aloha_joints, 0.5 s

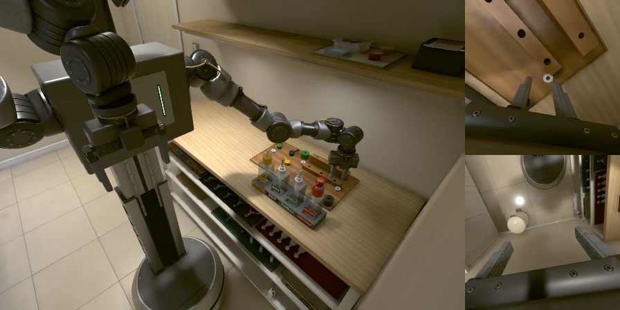R joints 153 13 -121 124 -42 43 -158, 377 -103 509, 0 0 -100, 0 100 0, 110. L joints 33 33 42 46 -50 -93 -57, 482 670 82, 0 0 -100, 82 57 0, 37. Torso joints 930. Base. Camera 776 -192 819, -60 51 -61, 66 75 -2
[0.584, 0.579, 0.741, 0.803, -0.876, -1.617, -0.990, 0.33, 2.665, 0.231, -2.120, 2.171, -0.741, 0.744, -2.750, 1.00, 0.930, 0.000, 0.000, 0.000]

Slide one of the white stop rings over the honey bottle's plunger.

[0.583, 0.578, 0.744, 0.805, -0.878, -1.618, -0.989, 0.33, 2.666, 0.232, -2.119, 2.172, -0.741, 0.744, -2.749, 1.00, 0.930, 0.020, 0.000, 0.000]
